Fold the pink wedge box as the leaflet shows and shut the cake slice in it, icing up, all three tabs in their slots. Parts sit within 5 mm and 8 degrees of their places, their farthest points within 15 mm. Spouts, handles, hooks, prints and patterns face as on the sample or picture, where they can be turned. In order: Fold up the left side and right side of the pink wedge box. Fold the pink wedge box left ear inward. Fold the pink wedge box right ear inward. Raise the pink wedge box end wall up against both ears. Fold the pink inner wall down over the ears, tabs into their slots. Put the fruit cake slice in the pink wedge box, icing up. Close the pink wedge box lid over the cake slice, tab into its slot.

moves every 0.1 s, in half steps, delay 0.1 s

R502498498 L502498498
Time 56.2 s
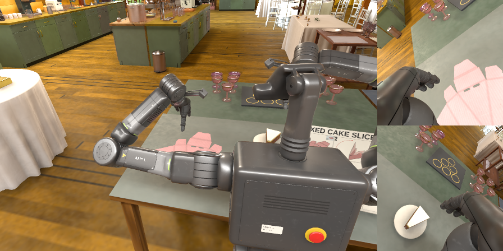C532 R589602454500600500517500599096t515488623i521606624m504606625r487607622l472604602e660569407 L492624454500600500483500401096t515512623i521394624m504394625r487393622l472396602e432621401

B498504501
B494513502
B488525503
B482537505
B477547507
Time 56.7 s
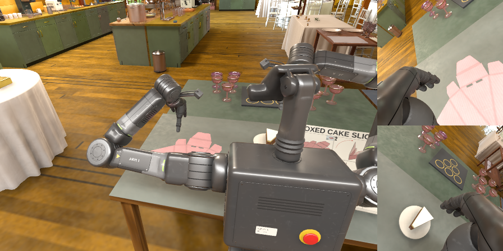C532 R580602452499600500516500599096t515488623i521606624m504606625r487607622l472604602e650569405 L483624451500600500484500401096t515512623i521394624m504394625r487393622l472396602e421621396

B474553509
B473556509
B473556508
B474553507
L504496498 B477547507
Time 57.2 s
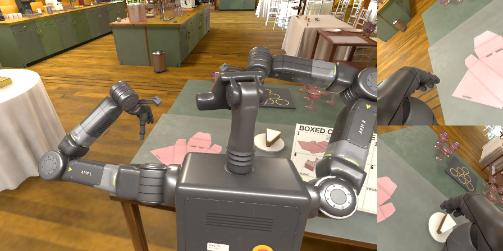C532 R544602443500600500513500599096t515488623i521606624m504606625r487607622l472604602e617569399 L447624439500600500487500401096t515512623i521394624m504394625r487393622l472396602e389621383

B482539506
B488527504
B493515502
B498508501
B501513500
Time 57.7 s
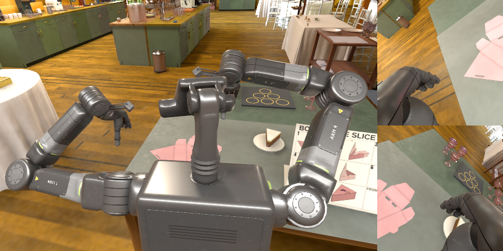C532 R529602438500600500512500599096t515488623i521606624m504606625r487607622l472604602e603569395 L432624433500600500488500401096t515512623i521394624m504394625r487393622l472396602e375622378

B502525500
B503539500
B503549501
B503553501
B503550500
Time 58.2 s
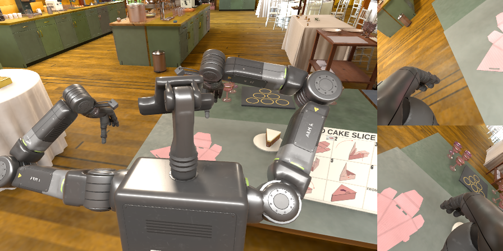C532 R508602443500600500511500599096t515488623i521606624m504606625r487607622l472604602e582569400 L412624438500600500489500401096t515512623i521394624m504394625r487393622l472396602e354621381

B503543500
B503532500
B502517500
hold
B500500500
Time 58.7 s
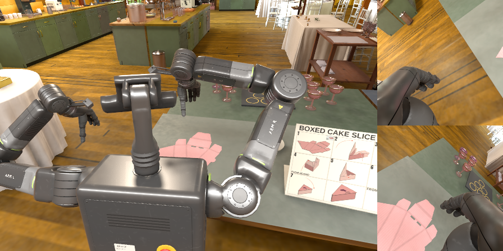C532 R494602446500600500511500599096t515488623i521606624m504606625r487607622l472604602e569569402 L397624440500600500489500401096t515512623i521394624m504394625r487393622l472396602e341622385

B500501500
B500503500
B500504500
B500505500
B500506500
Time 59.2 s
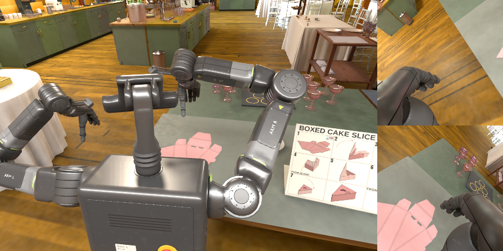C532 R493602446500600500511500599096t515488623i521606624m504606625r487607622l472604602e567569403 L396624441500600500489500401096t515512623i521394624m504394625r487393622l472396602e339621384

B500506500
B501507500
B501508500
B501509500
B500509500
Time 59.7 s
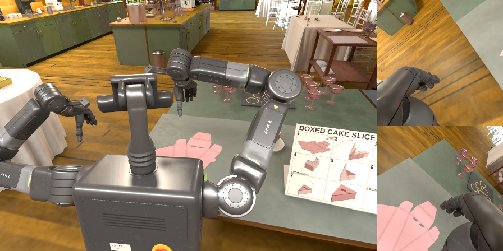C532 R489602446500600500511500599096t515488623i521606624m504606625r487607622l472604602e563569403 L393624441500600500489500401096t515512623i521394624m504394625r487393622l472396602e335621385

B501509500
B501510500
B501510500
B500511500
B500511500
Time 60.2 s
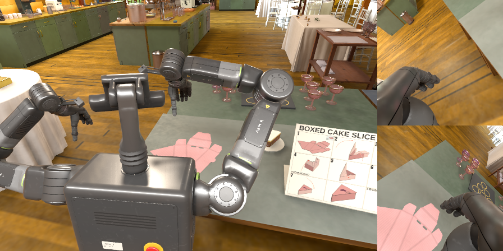C532 R484602447500600500511500599096t515488623i521606624m504606625r487607622l472604602e558569404 L388624442500600500489500401096t515512623i521394624m504394625r487393622l472396602e330621386

B501511500
B501511500
B501511500
B501511500
B501510500
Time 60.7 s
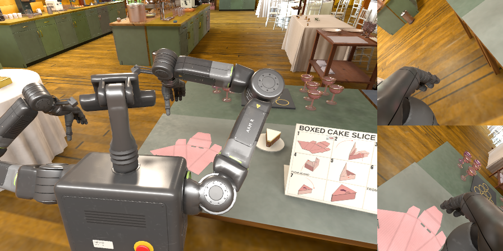C532 R478602448500600500511500599096t515488623i521606624m504606625r487607622l472604602e552569405 L382624443500600500489500401096t515512623i521394624m504394625r487393622l472396602e324621387

B500510500
B500510500
B501510500
B501509500
B501508500
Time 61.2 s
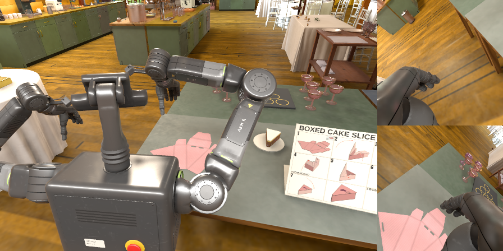C532 R473602449500600500511500599096t515488623i521606624m504606625r487607622l472604602e547569406 L377624444500600500489500401096t515512623i521394624m504394625r487393622l472396602e319621388

B500507500
B500507500
B500507500
B501506500
B501504500
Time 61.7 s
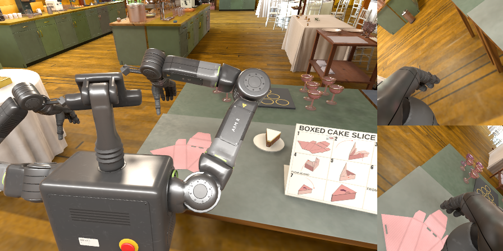C532 R470602450500600500511500599096t515488623i521606624m504606625r487607622l472604602e543569407 L373624445500600500489500401096t515512623i521394624m504394625r487393622l472396602e315621388

B500503500
B500503500
hold
hold
hold
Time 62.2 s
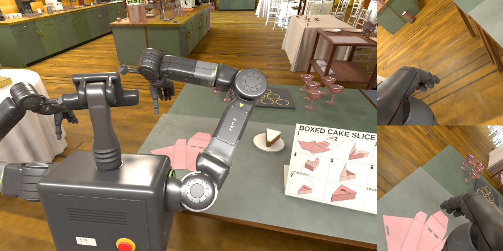C532 R468602450500600500511500599096t515488623i521606624m504606625r487607622l472604602e542569407 L372624445500600500489500401096t515512623i521394624m504394625r487393622l472396602e314621389

hold
hold
hold
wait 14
Li499500500m500513500r500505501
Li496500500m500539491r500528499l501515506
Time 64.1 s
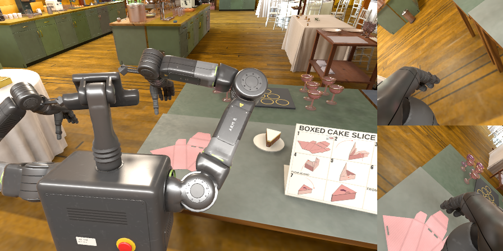C532 R469602450500600500511500599096t515488623i521606624m504606625r487607622l472604602e542569407 L372624445500600500489500401096t515512623i521394624m504394625r487393622l472396602e314621389

Li495500500m501556468r501559478l505546502
Li496500500m502544454r502557452l507562477
Lm502520462r503531449l505545453
Ll502516461
Lm500501494l500500480
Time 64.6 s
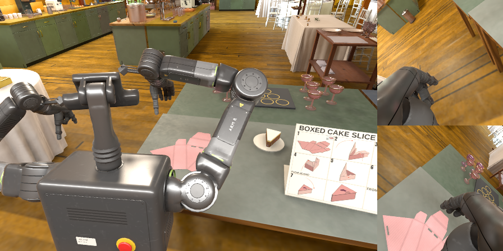C532 R469602450500600500511500599096t515488623i521606624m504606625r487607622l472604602e542569407 L372624445500600500489500401072t515512623i516395624m506456578r490460572l478463571e314621389

Ll501500496
Lr500500499l501500498
Ri498500500m500487500r500495501 Ll501500498
Ri496500500m500461491r500472499l501485506
Ri495500500m501444468r501440477l505454502 Ll500499499
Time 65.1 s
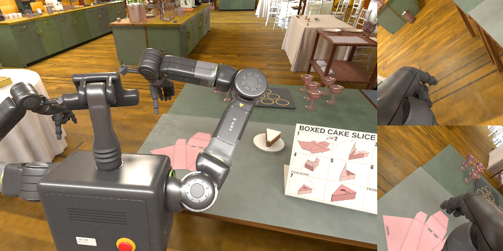C532 R469602450500600500511500599096t515488623i520606624m504597625r487602622l472604603e542569407 L372624445500600500489500401072t515512623i516395624m506457575r490460566l479462560e314621389

Rm502456454r502443452l507438477
Ri498500500m502480462r506470449l506455454
Rm501495481r502494471l504484459
Rr500500490
Rr500500497l501500495
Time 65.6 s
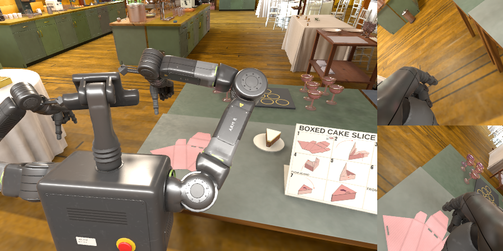C532 R469602450500600500511500599072t515488623i515605624m506544576r491540569l478538563e542569407 L372624445500600500489500401072t515512623i516395624m506457575r490460566l478461560e314621389

Rm500500499l501501498
R498500496498500504500
R492504494496500508500
R485510489489500515500
R477514485485502523500e506512506
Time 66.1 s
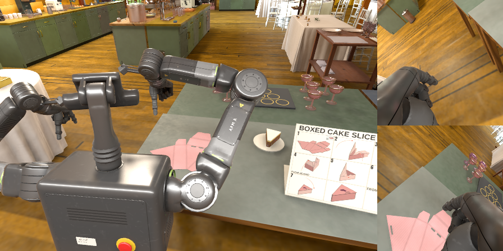C532 R466603449494600496511505599072t515488623i515606624m506543574r490540566l479539560e542570408 L372624445500600500489500401072t515512623i516395624m506457575r490460566l478461560e314621389

R469516480478504531500e508514506
R459516474474504537500e510520508
R451514470468506544500e511528513
R446508465459510550500e515532513
R444498461453514556500e515534513
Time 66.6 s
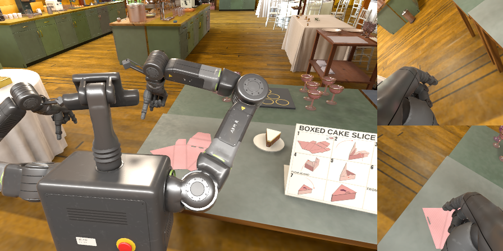C532 R453607442460588473510533594072t515488623i515606624m506543574r490540566l479539560e545576410 L372624445500600500489500401072t515512623i516395624m506457575r490460566l478461560e314621389

R442486459445518561500e517540513
R442470461437522565500e517546515
R444452467429526569500e515548515
R451436478421530568500e519550511
R464422494410534570500e519556511
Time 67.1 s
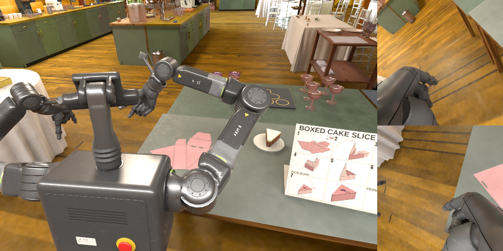C532 R437596433416527452493581559072t515488623i515606624m506543574r490540566l479539560e549587414 L372624445500600500489500401072t515512623i516395624m506457575r490460566l478461560e314621388

R479408515400536571500e522562509
R498404540390538571500e522566507
R519408565382536568500e522566503
R540418592376534568500e522564499
R560438615371534568500
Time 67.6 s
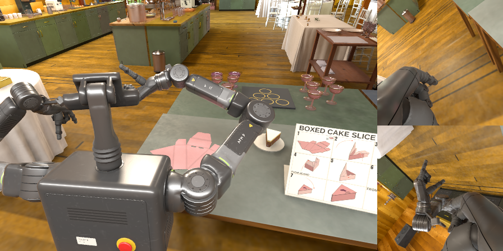C532 R437570448417444501445581481072t515488623i515606624m506543574r490540566l479539560e555602415 L372624445500600500489500401072t515512623i516395624m506457575r490460566l478461560e314621389

R579468634365530565500
R595502645361528567500
R603538647359526567500
R609576640356522569500
R610610626358522569500
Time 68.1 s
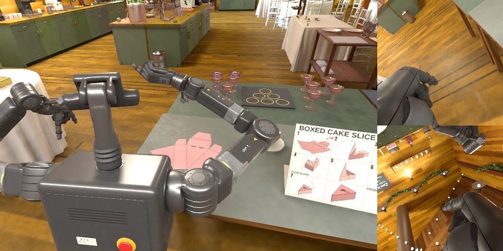C532 R462575487461466586413483454072t515488623i515606624m506543574r490540566l479539560e560619411 L372624445500600500489500401072t515512623i516395624m506457575r490460566l478461560e314622389

R609638606365524567500
R612646586379532556500e519546473
R621636566398540535500e519530473
R624618542417542512500e521510473
R623604518430538499500e521498475
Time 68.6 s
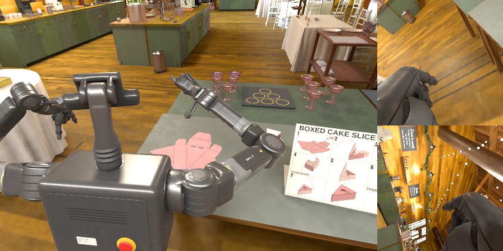C532 R493612508489549587430434528072t515488623i515606624m506543574r490540566l479539560e566627404 L372624445500600500489500401072t515512623i516395624m506457575r490460566l478461560e314621388

R616598498434530493500e521496475
R605592479436522491500e519496477
R592584464438512491500e517498477
R574572452444504495500e515498479
R559558445450496498500e513498481
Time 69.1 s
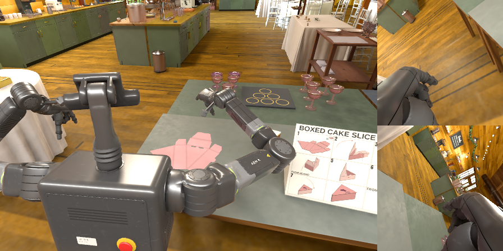C532 R519637501504587549435466567072t515488623i515606624m506543574r490540566l479539560e571627398 L372624445500600500489500401072t515512623i516395624m506457575r490460566l478461560e314621388

R547548440454492500500e513498483
R539536440460490502500e511498485
R531524443466488504500
R523516447472486505500
R518510451476486505500
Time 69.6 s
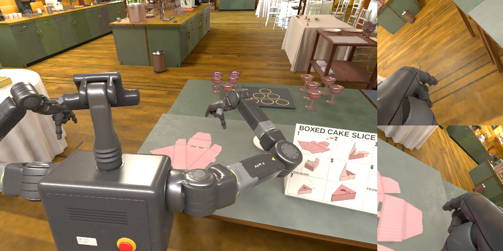C532 R528647485499599517428487569072t515488623i515606624m506543574r490540566l479539560e574626393 L372624445500600500489500401072t515512623i516395624m506457575r490460566l478461560e314621388

R514506459480488505500
R510502468486490505500
R507500476490494504500
R505498484494496502500
R502498492
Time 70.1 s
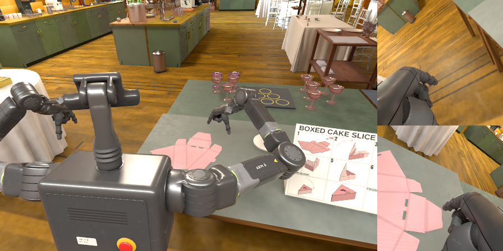C532 R531648477495600505423493564072t515488623i515606624m506543574r490540566l479539560e575626391 L372624445500600500489500401072t515512623i516395624m506457575r490460566l478461560e314621389

hold
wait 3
R500496496
hold
hold
hold
